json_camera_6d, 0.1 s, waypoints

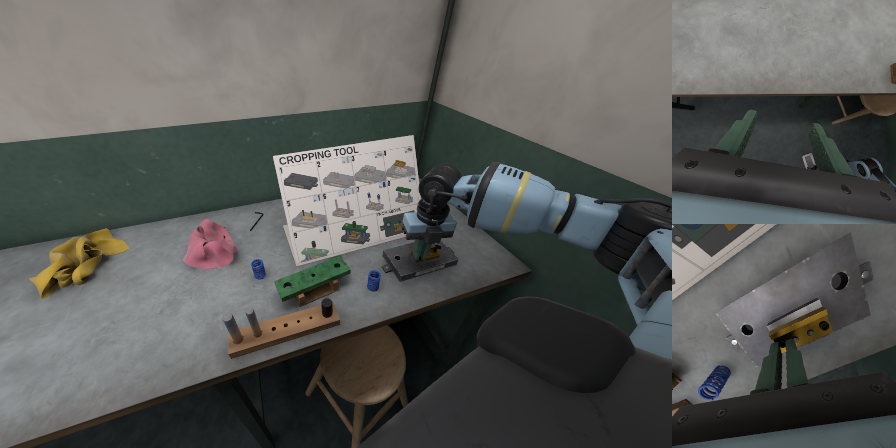R 219 78 672, 0 78 63, 100 -5 6, 8. L -469 282 285, -5 40 92, 99 -6 8, 68. Base. Head -32 39. Camera 545, 0 -78 -63
{"right": {"position": [0.219, 0.078, 0.672], "rotation": [-0.078, -0.627, 0.775, 0.997, -0.049, 0.061], "gripper": 0.008}, "left": {"position": [-0.469, 0.282, 0.285], "rotation": [-0.090, -0.916, 0.392, 0.995, -0.063, 0.080], "gripper": 0.068}, "base": [0.000, 0.000, 0.000], "head": [-0.558, 0.682]}

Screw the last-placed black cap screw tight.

{"right": {"position": [0.218, 0.078, 0.671], "rotation": [0.150, -0.622, 0.769, 0.989, 0.095, -0.116], "gripper": 0.000}, "left": {"position": [-0.468, 0.282, 0.285], "rotation": [-0.090, -0.916, 0.391, 0.995, -0.063, 0.080], "gripper": 0.068}, "base": [0.000, 0.000, 0.000], "head": [-0.549, 0.681]}
